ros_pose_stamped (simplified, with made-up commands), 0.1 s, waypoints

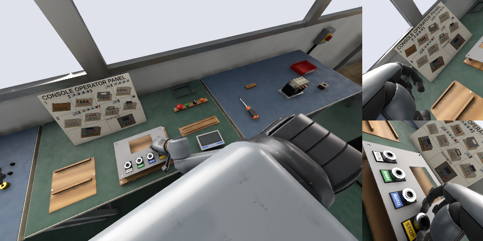R 357 -77 56, 2 -2 -100, 92 40 1, 18, tips 15 23 108, 26 69 109, 6 45 64, -13 42 56. L 419 392 291, 0 0 -100, -91 42 0, 19, tips 18 -21 108, 26 -70 109, 6 -44 75, -13 -40 67. Base. Head -33 57. Camera 108 -39 715, 46 -29 -84, -54 -84 0
right_pose: {position: {x: 0.3566, y: -0.0770, z: 0.0565}, orientation: {x: 0.549, y: 0.836, z: -0.002, w: 0.012}}
right_gripper: {position: 0.0177}
right_thumb: {thumb_x: 0.0150, thumb_y: 0.0225, thumb_z: 0.1076}
right_index: {index_x: 0.0260, index_y: 0.0689, index_z: 0.1093}
right_middle: {middle_x: 0.0056, middle_y: 0.0447, middle_z: 0.0635}
right_ring: {ring_x: -0.0135, ring_y: 0.0420, ring_z: 0.0565}
left_pose: {position: {x: 0.4189, y: 0.3922, z: 0.2913}, orientation: {x: -0.541, y: 0.841, z: 0.000, w: 0.000}}
left_gripper: {position: 0.0190}
left_thumb: {thumb_x: 0.0178, thumb_y: -0.0215, thumb_z: 0.1081}
left_index: {index_x: 0.0261, index_y: -0.0704, index_z: 0.1087}
left_middle: {middle_x: 0.0056, middle_y: -0.0436, middle_z: 0.0746}
left_ring: {ring_x: -0.0131, ring_y: -0.0404, ring_z: 0.0666}
base: {forward: 0.0000, left: 0.0000, turn_left: 0.000}
head: {pan: -0.570, tilt: 1.000}

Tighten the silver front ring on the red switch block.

right_pose: {position: {x: 0.3598, y: -0.0736, z: 0.0586}, orientation: {x: 0.176, y: 0.984, z: 0.005, w: 0.001}}
right_gripper: {position: 0.0194}
right_thumb: {thumb_x: 0.0169, thumb_y: 0.0221, thumb_z: 0.1076}
right_index: {index_x: 0.0258, index_y: 0.0700, index_z: 0.1092}
right_middle: {middle_x: 0.0056, middle_y: 0.0446, middle_z: 0.0705}
right_ring: {ring_x: -0.0135, ring_y: 0.0400, ring_z: 0.0627}
left_pose: {position: {x: 0.4192, y: 0.3936, z: 0.2905}, orientation: {x: -0.539, y: 0.842, z: 0.001, w: 0.000}}
left_gripper: {position: 0.0203}
left_thumb: {thumb_x: 0.0183, thumb_y: -0.0216, thumb_z: 0.1081}
left_index: {index_x: 0.0259, index_y: -0.0704, index_z: 0.1095}
left_middle: {middle_x: 0.0056, middle_y: -0.0440, middle_z: 0.0743}
left_ring: {ring_x: -0.0132, ring_y: -0.0404, ring_z: 0.0667}
base: {forward: 0.0000, left: -0.0001, turn_left: -0.001}
head: {pan: -0.569, tilt: 1.000}
